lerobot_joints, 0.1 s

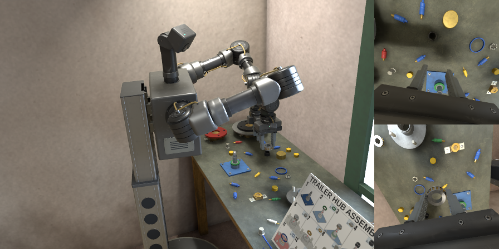R joints 110 7 -110 112 -67 12 94, 444 -57 192, 0 -1 -100, -99 -17 0, 43. L joints 104 19 -115 116 -66 4 7, 454 140 141, 0 0 -100, 5 -100 0, 42. Torso joints 745. Base. Camera -2 -1384 971, 7 90 -43, 99 -11 -9
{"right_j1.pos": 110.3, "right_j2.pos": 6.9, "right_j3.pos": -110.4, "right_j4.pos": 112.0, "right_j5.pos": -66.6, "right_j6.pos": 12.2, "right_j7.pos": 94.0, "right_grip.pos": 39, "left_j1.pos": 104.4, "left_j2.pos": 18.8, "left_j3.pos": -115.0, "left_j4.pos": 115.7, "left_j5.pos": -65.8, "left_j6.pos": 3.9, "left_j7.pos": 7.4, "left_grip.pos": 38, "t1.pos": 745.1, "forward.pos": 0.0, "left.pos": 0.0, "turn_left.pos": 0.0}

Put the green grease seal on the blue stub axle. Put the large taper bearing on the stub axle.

{"right_j1.pos": 108.3, "right_j2.pos": -0.7, "right_j3.pos": -108.8, "right_j4.pos": 112.1, "right_j5.pos": -65.7, "right_j6.pos": 10.3, "right_j7.pos": 101.5, "right_grip.pos": 33, "left_j1.pos": 104.3, "left_j2.pos": 20.0, "left_j3.pos": -117.3, "left_j4.pos": 103.5, "left_j5.pos": -65.2, "left_j6.pos": 7.9, "left_j7.pos": -5.3, "left_grip.pos": 38, "t1.pos": 746.2, "forward.pos": 0.1, "left.pos": 0.0, "turn_left.pos": 0.0}
